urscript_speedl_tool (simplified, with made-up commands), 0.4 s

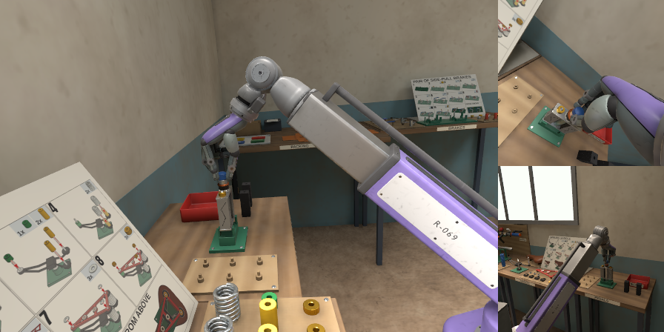R -78 194 675, 0 100 0, -100 0 6, 12, tips 16 33 125, 23 60 122, 4 60 125, -8 31 79, -18 32 71. Base. Camera 1181, -2 26 97, 100 9 0

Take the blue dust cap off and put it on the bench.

speedl(in_tool([0.000, 0.000, -0.028, 0.00, 0.00, 0.00]), a=5)
rq_move(255)
set_thumb([0.000, 0.000, 0.000])
set_index([0.000, 0.000, 0.000])
set_middle([0.000, 0.000, 0.000])
set_ring([0.000, 0.000, 0.000])
set_little([0.000, 0.000, 0.000])
set_base([0.000, 0.000, 0.000])
